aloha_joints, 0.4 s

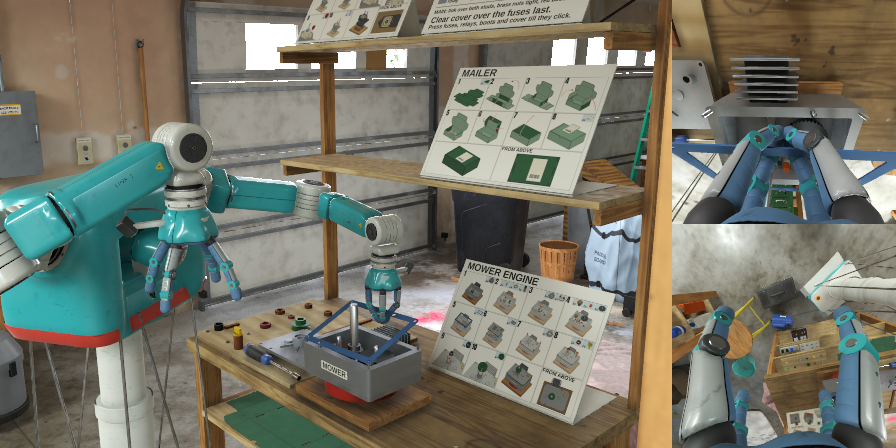R joints 73 75 -39 111 107 -113 -33, 388 -326 443, 0 1 -100, 0 100 1, 126, tips 0 -73 123, 72 0 123, 0 72 123, -72 0 123. L joints 63 55 -65 83 -98 85 54, 513 315 187, -2 0 -100, 97 25 -2, 0, tips 0 6 124, 7 0 125, 0 -7 124, -7 0 124. Torso joints 638. Base. Camera 906 -1187 751, -31 93 -21, 95 32 -2
[1.107, 0.965, -1.132, 1.457, -1.705, 1.484, 0.943, 0.00, 0.000, 0.006, 0.124, 0.007, 0.000, 0.125, 0.000, -0.007, 0.124, -0.007, 0.000, 0.124, 1.279, 1.309, -0.679, 1.938, 1.862, -1.972, -0.577, 1.00, 0.000, -0.073, 0.123, 0.072, 0.000, 0.123, 0.000, 0.072, 0.123, -0.072, 0.000, 0.123, 0.638, 0.000, 0.000, 0.000]

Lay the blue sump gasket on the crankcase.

[1.102, 0.955, -1.139, 1.443, -1.715, 1.478, 0.939, 0.00, 0.000, 0.000, 0.121, -0.003, 0.000, 0.121, 0.000, 0.002, 0.120, 0.002, 0.000, 0.120, 1.279, 1.309, -0.679, 1.938, 1.862, -1.972, -0.577, 1.00, 0.000, -0.073, 0.123, 0.072, 0.000, 0.123, 0.000, 0.072, 0.123, -0.072, 0.000, 0.123, 0.638, 0.000, 0.000, 0.000]
